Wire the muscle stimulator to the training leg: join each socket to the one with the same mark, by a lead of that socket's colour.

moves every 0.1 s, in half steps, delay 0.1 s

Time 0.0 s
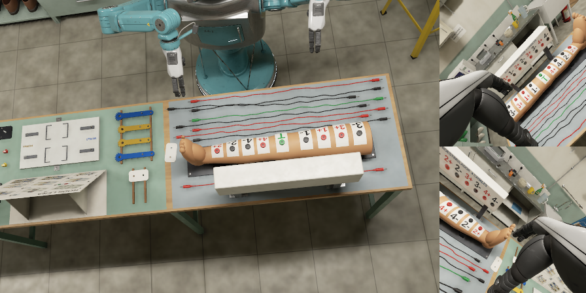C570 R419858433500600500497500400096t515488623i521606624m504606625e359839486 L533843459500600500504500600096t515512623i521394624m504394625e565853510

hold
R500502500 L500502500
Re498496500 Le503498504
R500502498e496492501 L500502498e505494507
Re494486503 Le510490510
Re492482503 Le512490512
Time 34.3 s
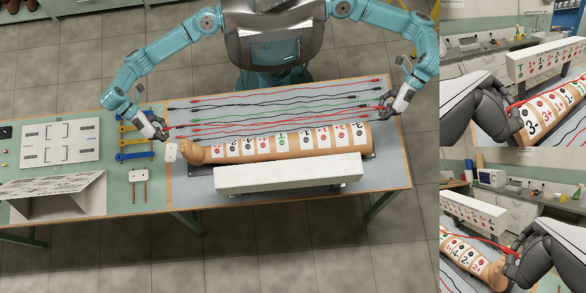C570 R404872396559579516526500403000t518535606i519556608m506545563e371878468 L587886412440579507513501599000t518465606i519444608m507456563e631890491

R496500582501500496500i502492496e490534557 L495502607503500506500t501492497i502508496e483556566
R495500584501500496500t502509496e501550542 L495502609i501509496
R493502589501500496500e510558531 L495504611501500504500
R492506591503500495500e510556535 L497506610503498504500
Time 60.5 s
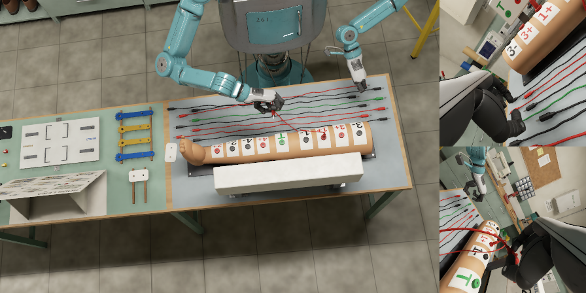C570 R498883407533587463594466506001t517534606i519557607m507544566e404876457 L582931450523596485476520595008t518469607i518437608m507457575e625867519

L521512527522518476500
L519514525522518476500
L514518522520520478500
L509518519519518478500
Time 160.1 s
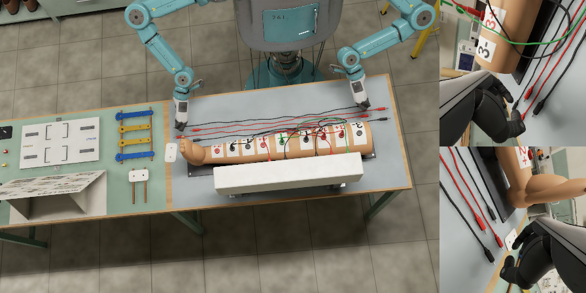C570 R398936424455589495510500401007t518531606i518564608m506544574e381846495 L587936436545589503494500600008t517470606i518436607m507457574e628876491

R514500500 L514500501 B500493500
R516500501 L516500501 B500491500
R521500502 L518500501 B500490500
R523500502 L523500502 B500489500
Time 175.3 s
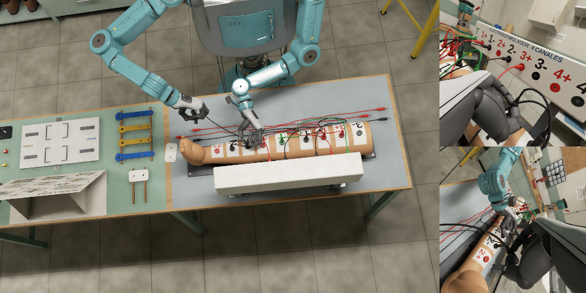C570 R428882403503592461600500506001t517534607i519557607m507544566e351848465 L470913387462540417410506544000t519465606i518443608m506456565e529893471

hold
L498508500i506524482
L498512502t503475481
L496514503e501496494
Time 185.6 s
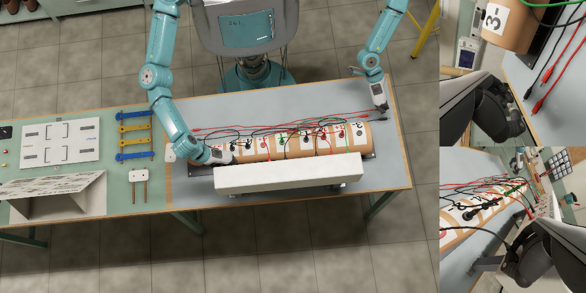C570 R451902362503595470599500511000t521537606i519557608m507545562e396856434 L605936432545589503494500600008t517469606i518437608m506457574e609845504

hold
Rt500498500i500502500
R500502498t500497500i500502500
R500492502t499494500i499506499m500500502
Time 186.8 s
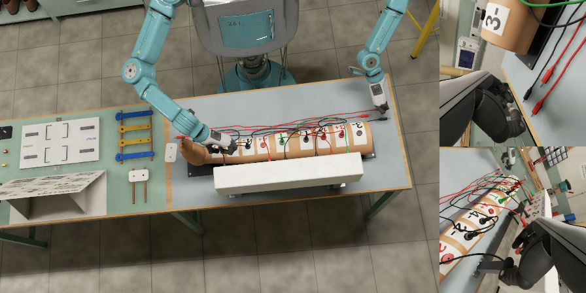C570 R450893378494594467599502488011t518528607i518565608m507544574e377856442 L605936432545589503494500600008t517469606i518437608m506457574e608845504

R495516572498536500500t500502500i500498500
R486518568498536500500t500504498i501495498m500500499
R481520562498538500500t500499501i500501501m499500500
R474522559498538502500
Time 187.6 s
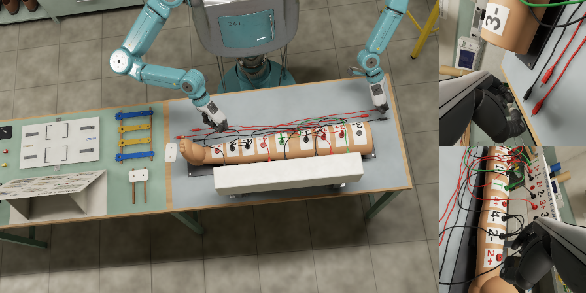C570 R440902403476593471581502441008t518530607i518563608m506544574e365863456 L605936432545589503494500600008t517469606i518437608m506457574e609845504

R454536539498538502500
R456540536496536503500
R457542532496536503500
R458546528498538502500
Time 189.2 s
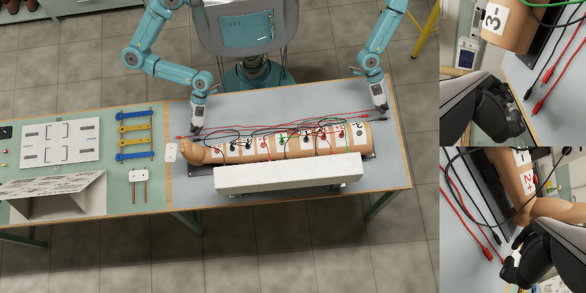C570 R414936419455589498505500400008t518530607i518563608m506544574e368881474 L605936432545589503494500600008t517469606i518437608m506457574e609845504

R502518498500498500500 L502514500
R502536498 L500526498500500498500
R502546500500496500500 L500532498
R502546500 L500532500500498500500e493516483
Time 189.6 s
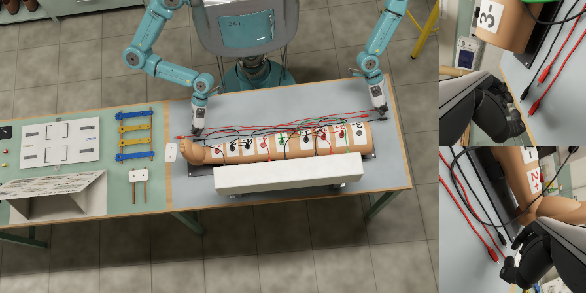C570 R415941419455589497506500400008t518530607i518563608m506544574e369882475 L605939431546589503494500600008t517469606i518437608m506457574e608847503

R502538500 L500532500500498500500
R502528500 L500530498
R500518502 L500532500
R499512506 L500528500
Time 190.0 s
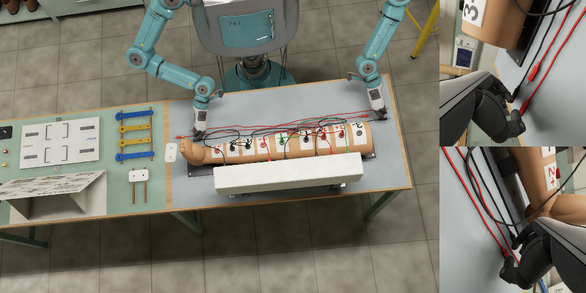C570 R415948419454589497507500400008t518530607i518563608m506544574e372885476 L605947431546589503493500600008t517469606i518437608m506457574e606851499

R500506514 L500520500
R500504522 L500514500
R498504525 L500512500
R498506521 L500510500
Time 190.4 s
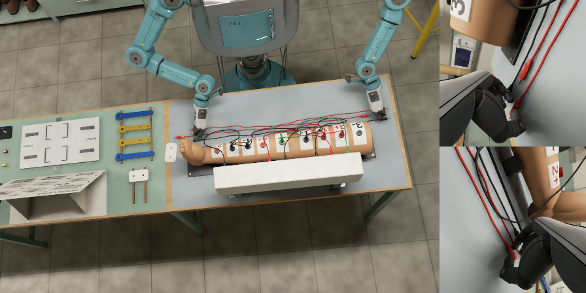C570 R415950423455589497507500400008t518530607i518563608m506544574e371885478 L605951431546589503493500600008t517469606i518437608m506457574e605854498

R497510509 L500508498
R500514500e501500494 L500506498
R501512496e501500492
Lt500500501
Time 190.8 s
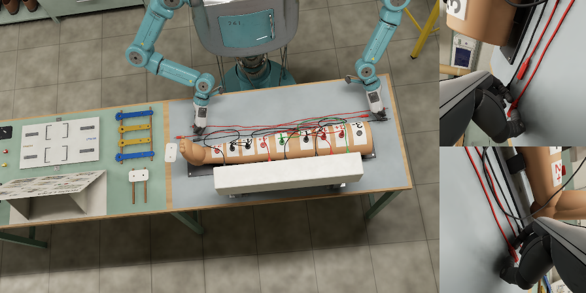C570 R415951423455589496507499400007t517531606i518562607m506544574e371885478 L605951431546589503493501600007t517469606i518437607m506457574e605855498

Li499499501
Rt500503500i500498501 Lt500498501i500501501
Rt500505500i500496501 L500504500t500495501i500504501
hold
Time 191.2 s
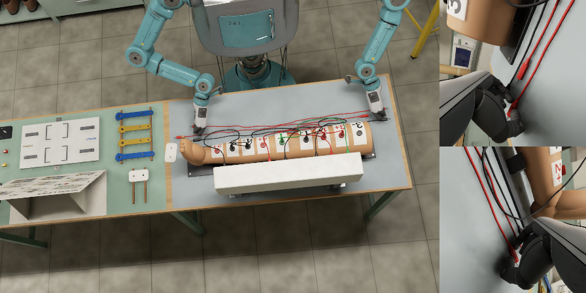C570 R415951423455589496507499400006t517532606i518561607m507544574e371885478 L605951431546589503493501600006t517468606i518437607m506457574e605855498

Ri500496501 Li501504500
Rt500498501i500496501 Lt501498500i501505501
Rt501499500i500499500 Lt501503500i500502501
Rt501501498i501498498m500500497 Lt501502499i500501499
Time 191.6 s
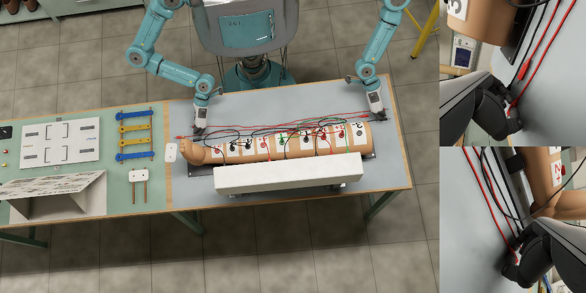C570 R415951423455589496507499400002t517534606i518558608m507544574e371885478 L605951431546589502493501600001t517465607i519441608m506457574e605855498

Rt501504498i501496498 Lt501498498i500502498m500500498
Rt501504498m500500497 Lt501496497i501504497m500500497
R501506504t501504499m500500497 Lm500500497
Rm500500497 Lt501496499i501505499m500500497
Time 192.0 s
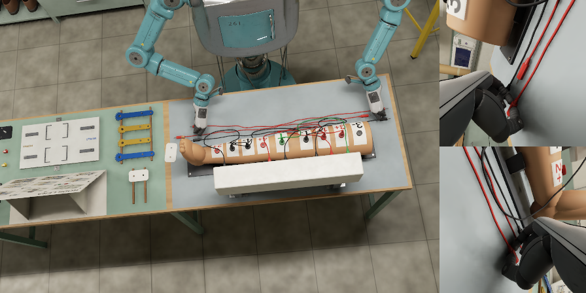C570 R415951423455589496507499400001t517535605i519558606m507544571e371885478 L605951431546589503493501600001t518465605i519442606m506457572e605855498

Ri501496499m500500497 Lt500496499m500500497
Rm500500497 Lm500500497
R501504504t501505499i501495499m500500497 L498502502t500495498m500500497
R502498510t501505498m500500497 L497496507i501505498m500500497
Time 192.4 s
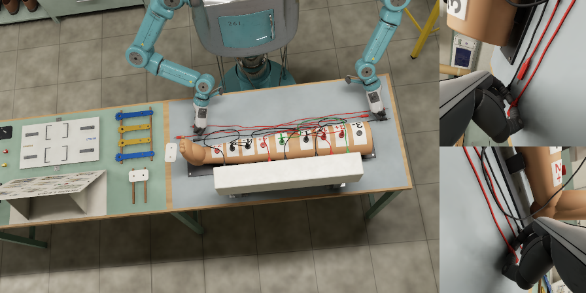C570 R415951423455589496507499400001t518535605i519558606m507544567e371885478 L605951431546589503493501600001t518465606i519442607m506457568e605855498

R501490518m500500497 L497488517t501494498i501506498m500500497
R500482533t501506497i501494497m500500497 L496480537t501495498i501505498m500500497
R500478547t500504498i500496498m500501498 L494478558t500497499i500503499m500499498
R498486559t500502499i499497499 L495486572t500498499
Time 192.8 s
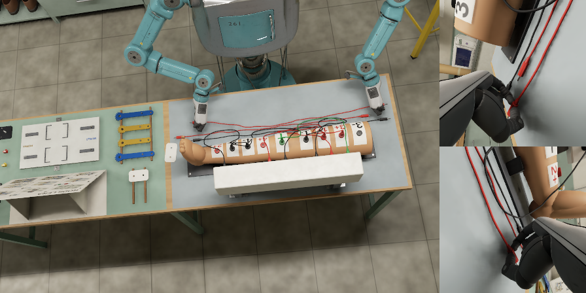C570 R415948430455589497507500400001t518535606i519558607m507544563e368884481 L604948438546589503493500600001t518465606i519443608m506456564e607850503

R495494564m500500501 L495494576m500499501
R497498565i500497499m500500502 L495498576
R497498565 L495498576
R497494565 L494494578m500500501
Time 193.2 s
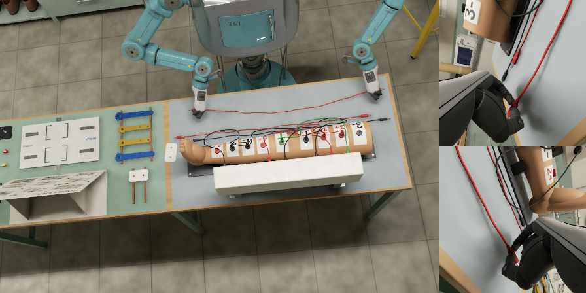C570 R414947442455589497507500400001t517535606i518557608m507545564e366884486 L603947453546589503493500600001t518465606i519443608m506455565e609846508

R498488557500502498500e487492521 L490486571
R500474520494510489500 L477472541502510500500
R502464477488518480500 L462458505502520502500
R504462457483522475500 L453448474502526502500
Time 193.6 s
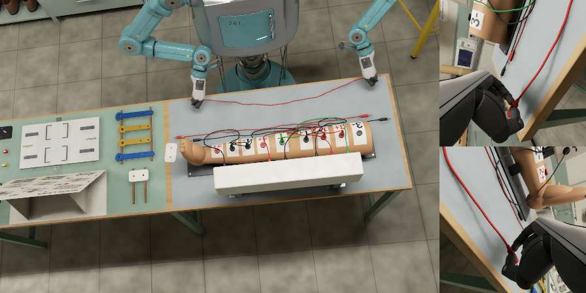C570 R414943449460591496502496400001t517535606i518557608m507545565e363882491 L599942464546589501498500600001t518465606i519443608m506455565e610840513

R506464454481522475500 L448446458500528502500
R509466462481522475500 L447446453500530502500
R513468471480520477500 L448446448500530502500
R517468479478520478500 L448448448502530502500
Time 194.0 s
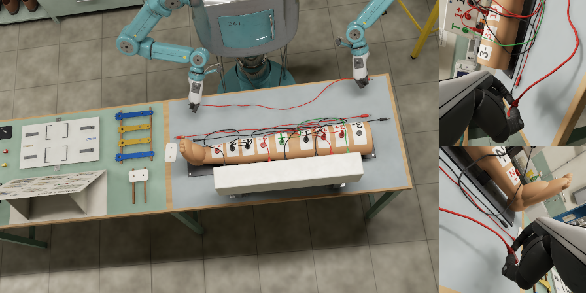C570 R416935440476596489484485403001t517535606i518557608m507545565e362881490 L588931455544590492519499598001t518465606i519443608m506455566e610834514

R517466481478522478500 L446450449502530502500
R517466483478522478500 L446450447500530502500
R520468484478522478500 L446450447500528502500
R520468484478522478500e514516501 L446452447500528502500
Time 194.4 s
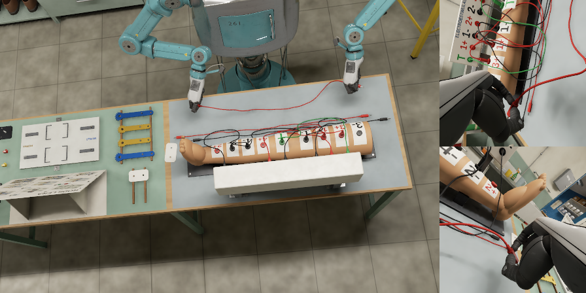C570 R421927435491596474463473411001t517535606i518557608m507545565e365884492 L575919442540590483542498591001t518465606i519443608m506455566e610832512

R519470480478522478500 L446452447500528502500
R516470477478520478500 L445454445500528502500
R516472475477520476500 L445454445500528502500
R515472473477522476500 L444456445500528502500
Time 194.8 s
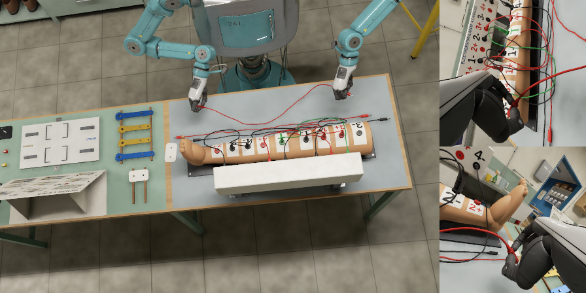C570 R425921431501592461447467422001t517535606i518557608m507545565e368887492 L565910431535591477558499582001t518465606i519443608m506455566e610835509

R515472473480522477500 L444456445500528502500
R515474473480520477500 L445458443500528500500e488524443
R515476473477520476500 L445460443500528500500e485520438
R515476473477522476500 L443462441500528502500e483520436
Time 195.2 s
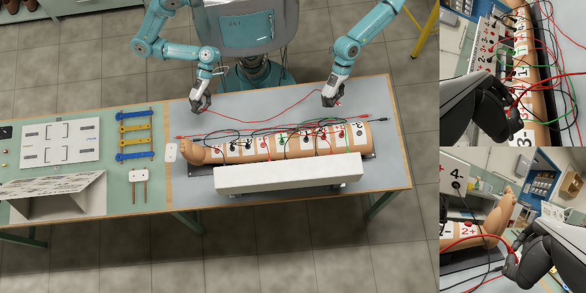C570 R429915424510582444428468439001t517535606i518557608m507545565e375892493 L551899417528591470575499566001t518465606i519443608m506455566e608842496

R515476473478522478500 L443464441500528502500e476520431
R518476474478522478500e546526510 L444464439500528500500e473514430
R519476478478522478500e552526517 L444466439500528500500t501497499i501504498
R519478482478522478500e551524511 L444468439500528502500t501496499m500500499
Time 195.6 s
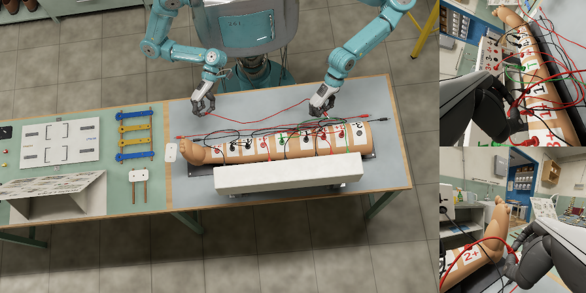C570 R433910418513572432415472454001t517535606i518557608m507545565e382896493 L540893406522591466586499552001t518465606i519443608m506455566e604845484

R519480482478520478500e553522513 L446470436500530502500i501505497m500500498
R519482480477520476500e560522518 L446470434500530500500t500495498
R517482481477522476500 L447472432500530500500t500494497i501506496
R517486479478522478500 L450474434500530500500m500500499
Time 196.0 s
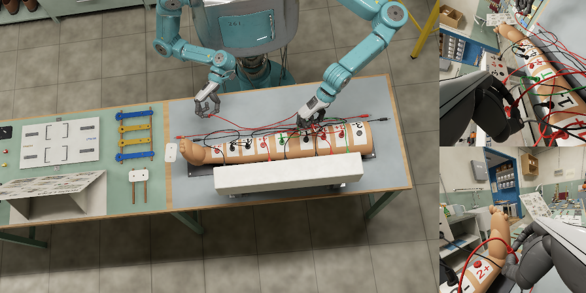C570 R436905414513558419406482473001t517535606i518557608m507545565e393901496 L528886392513592463595499532001t518465606i519443608m506455564e595846469

R516490475480520477500 L454478435498530502500
R512498474479520475500 L465486441498528502500
R508504474480520477500 L479494453500524500500
R505504483487512486500 L489496473500514500500
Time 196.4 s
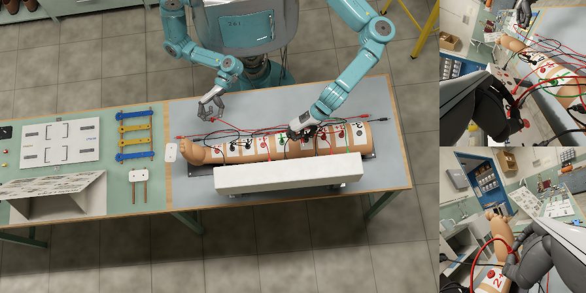C570 R439903408507541409400498491001t517535606i518557608m507545565e406903495 L519882378503592461600500509001t518465606i519443607m506455563e581846453

L496498491
Lt500495498i501506497
Lt500497499i500504498
Li500503498m500500501
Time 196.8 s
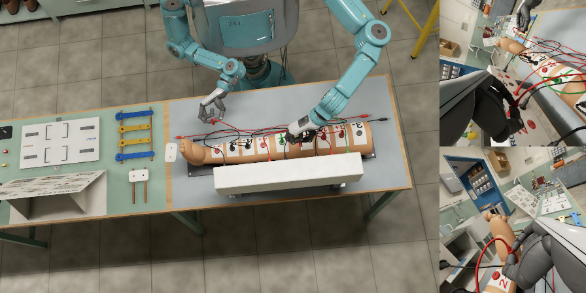C570 R439903407506539408400500493001t517535606i518557608m507545565e407903494 L518882376502592461600500507001t518465606i519443608m506455563e580846452

Lm500500502
L502502500
Lm500500502
hold
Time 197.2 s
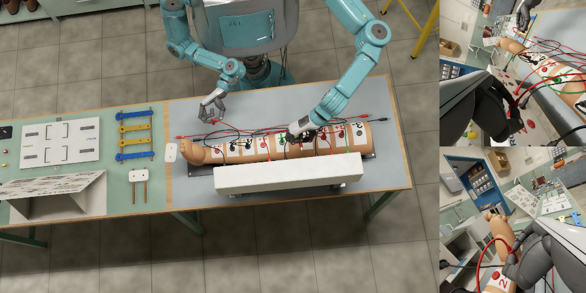C570 R439903407507539408400500493001t517535606i518557608m507545565e407903494 L518882376502592461600500507001t518465606i518443607m506455565e580846452

hold
R504504479500502502500 L502516500
R509508460499502504500 L502534498502502500500
R512510451499500504500 L503542495
R510514454499500504500 L503540493502504500500
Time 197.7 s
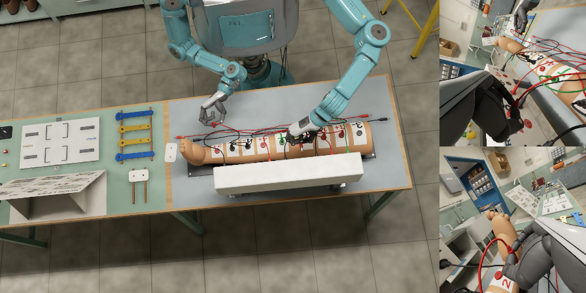C570 R441904401505539408400498494001t517535606i518557608m507545565e410903490 L519887376502592462600500506001t518465606i518443607m506456566e579848453

R506524462e509496472 L501540496
R503534471500500502500e502496479 L501540496502502500500
R500530467 L501538496502502500500
R499518460 L501530496502502500500
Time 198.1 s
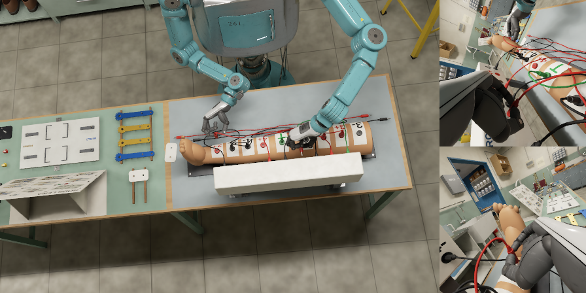C570 R442909394504538408400496494001t517535606i518557608m507545565e411902486 L519895375502593463600500504001t518465606i518443607m506456566e578851452

R497508460 L502526498
R498502464 L502522498
R498500478 L502512500
hold
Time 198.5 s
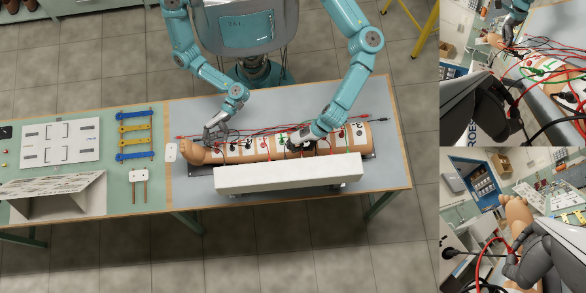C570 R441911386504539408400496494001t517535606i518557608m507545565e413901481 L519900374501593464600500503001t518465606i518443607m506456566e576854452

hold
L500500500
L500500498
R500504498 L497502492
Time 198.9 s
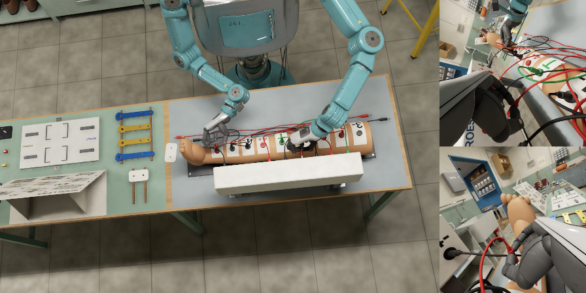C570 R441911385504539408400496494001t517535606i518557608m507545565e414901480 L520901375501593464600500503001t518465606i518443607m506456566e576854452

R498506498502498502500 L494504487498500500500
R498506498 L493506485
R498506498 L496504487
R497508496 L498504488
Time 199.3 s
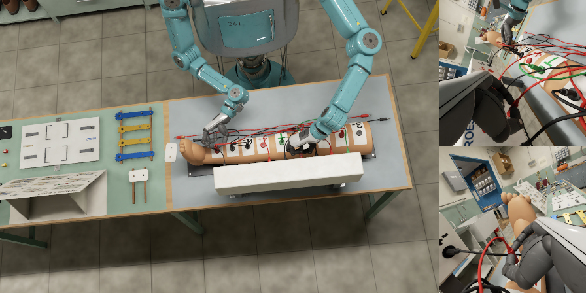C570 R441912385505540408400495493001t517535606i518557608m507545565e413901480 L518902372501593463600500503001t518465606i518443607m506456566e573854451

R497508496 L498502488
R500510498 L498502490
R502510502 L501500492
L503498493
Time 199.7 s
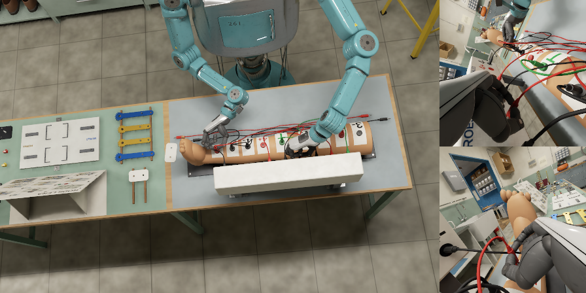C570 R441914384505539408400495493001t518535606i518557608m507545565e413901480 L518902370501593463600500503001t518465606i518443607m506456566e571854449

R500504500500500500500t500502500i501496498m500499501
Rt501504498 Li501504498
Rm500500499 Lt500496499i501505498m500500499
R500502500t500508497i501493497 Lt500493497i501507497
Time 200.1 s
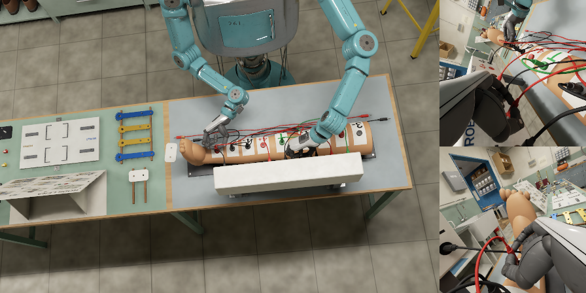C570 R441915384505539408400495493001t518535606i519557608m507544566e413901480 L518902369501593463600500503001t518465606i519443607m506456566e571854449

Rt501515492i502487492m500501500 Lt501486493i503513492
R502502498t502523486i504480486 L502502498t502478486i504520486
R502502498t503525482i505477482m500500499 L503502495t503475483i506523483
R500502498 Li506523482m500500499
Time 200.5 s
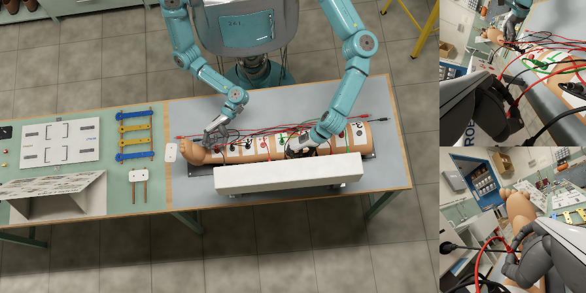C570 R441915384505539408400495493001t518535606i521557608m507545565e414901480 L518902369501593463600500503001t518465606i518443607m506456565e571854449

R500506500t504525482m500500498 L503500493t503475482
R502508500t504526482 L501498494498500500500t503476483m500499498
R502512502i505476482 L503496491
R504514501 L504496489
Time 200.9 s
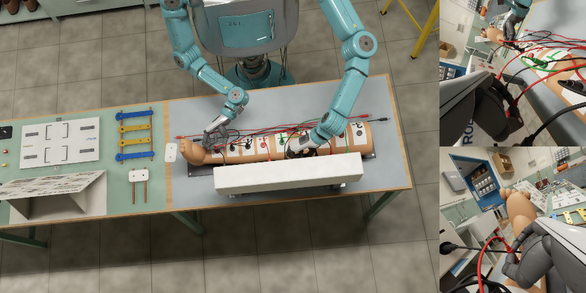C570 R441915384504539408400495493000t518536606i519557608m507545563e414901480 L519903369501593463600500503000t518463606i518443608m506455563e570854449

R505514503 L505496485
R505518503 L507494481
R505522503 L508494478
R505526503 L508496478
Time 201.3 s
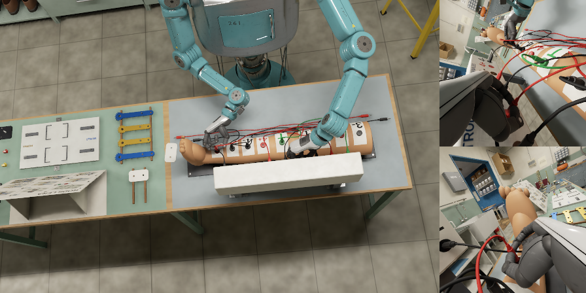C570 R441917384504538408400495493000t519537606i519557609m507545563e414901480 L519903367501593463600500502000t518463606i518443608m506455563e568854448

R505520503 L508496478
R505520503 L508496478
L506496479
R505520503
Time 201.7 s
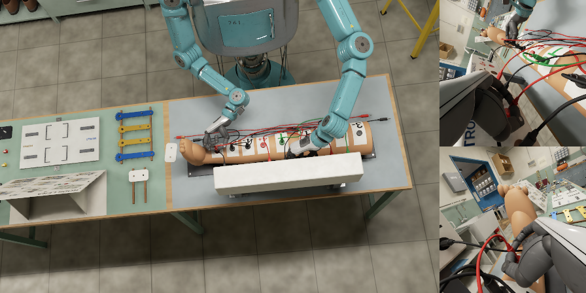C570 R441918384504538407400495493000t520538606i519558609m507545563e415901480 L519903366501593463600500502000t520463605i519443608m506455563e567854447

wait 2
R502512502t501522485i504477483 L504500489t500487493i502513492
R500504500t500511493i502488491m500499505e493500497 L503502495t499500500i500501500
R500502500t498497499i499502498m500500506 L502504500t499501500i499499500
Rt498491502i499508499m500498508 Lt499502500i497499500
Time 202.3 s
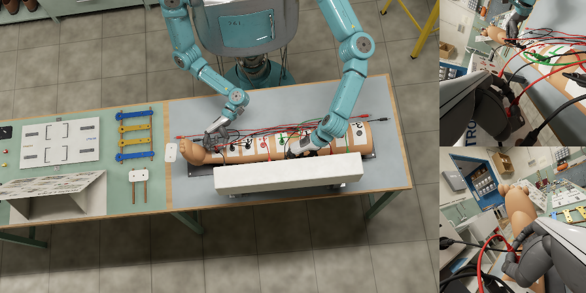C570 R441917384505539408400495493000t519537606i519558608m507544565e414901480 L519902366501592462600500503000t520464605i521442608m506455563e568854448

R502502500t498490503i499509500m500500507 Lt500502500i499499499
R500498500t499491502i499508501 L500502500t500503501i499498499
R500496510t500497499i500502500 L500492502t499508501i499493499m500501504
R498496523t500500498 L501478504t498507501i498492500m500502507e510484498
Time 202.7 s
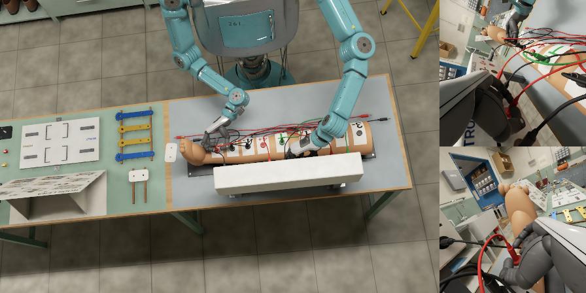C570 R441917385505539408400495493013t517527607i517567608m507544573e413901480 L519902366501593462600500503006t520468606i518438608m506455563e569854448

R498492535 L500464510t498504500i499495500m500502507
R497486543500498502500t500501500i500499500 L501458518i500499500m500501507
R502482546508492509500 L512462532500492500500i500501500m500500505
R504480544515486518500 L525470550500484500500
